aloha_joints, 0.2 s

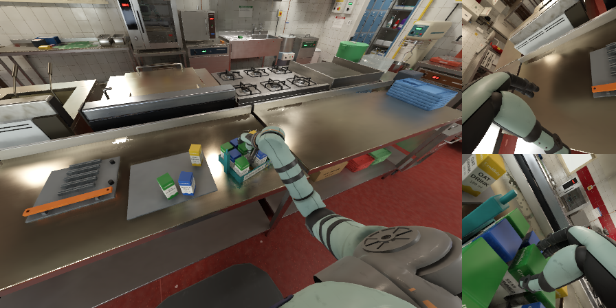R joints 23 26 0 112 46 -91 27, 539 -284 115, 28 -14 -95, 94 23 24, 40, tips 13 17 106, 20 69 107, 3 69 109. L joints 130 113 -113 110 -133 95 -148, 420 504 335, 0 0 -100, -77 -64 0, 81, tips 13 10 103, 18 -89 104, 3 -90 105. Torso joints 297. Base. Head -22 41. Camera 108 -31 569, 65 -28 -71, -37 -93 3
[2.268, 1.965, -1.966, 1.929, -2.314, 1.654, -2.576, 1.00, 0.013, 0.010, 0.103, 0.018, -0.089, 0.104, 0.003, -0.090, 0.105, 0.402, 0.454, -0.002, 1.960, 0.801, -1.596, 0.469, 0.49, 0.013, 0.017, 0.106, 0.020, 0.069, 0.107, 0.003, 0.069, 0.109, 0.297, 0.000, 0.000, 0.000, -0.384, 0.716]

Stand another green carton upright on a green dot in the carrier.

[2.268, 1.966, -1.966, 1.929, -2.314, 1.654, -2.576, 1.00, 0.013, 0.010, 0.103, 0.018, -0.089, 0.104, 0.003, -0.090, 0.105, 0.382, 0.450, -0.013, 1.946, 0.773, -1.550, 0.450, 0.31, 0.014, 0.029, 0.104, 0.020, 0.062, 0.107, 0.003, 0.063, 0.108, 0.297, 0.000, 0.000, 0.000, -0.381, 0.716]
